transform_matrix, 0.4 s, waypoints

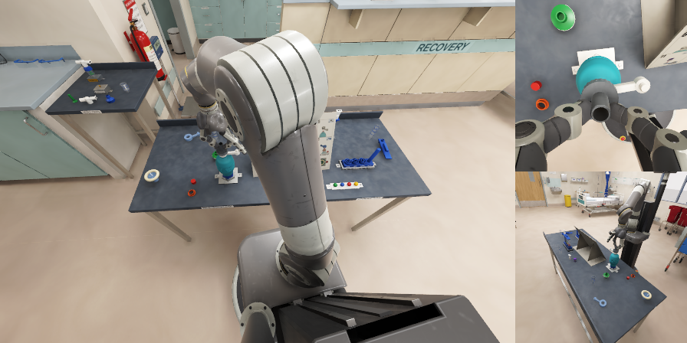R 536 188 243, 0 -4 -100, -30 -95 4, 14, tips 0 -21 175, 30 107 171, 0 17 177, -30 107 170. Base. Camera 10 142 781, 55 -12 -82, -21 -98 0
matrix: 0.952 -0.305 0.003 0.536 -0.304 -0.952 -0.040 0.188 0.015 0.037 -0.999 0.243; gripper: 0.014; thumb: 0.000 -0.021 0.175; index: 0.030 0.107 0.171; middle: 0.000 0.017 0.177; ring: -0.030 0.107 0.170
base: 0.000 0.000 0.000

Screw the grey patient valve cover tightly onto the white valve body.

matrix: 0.619 -0.785 -0.016 0.536 -0.785 -0.619 -0.028 0.189 0.012 0.030 -0.999 0.243; gripper: 0.000; thumb: 0.000 -0.001 0.167; index: 0.030 0.100 0.174; middle: 0.000 -0.013 0.163; ring: -0.030 0.097 0.176
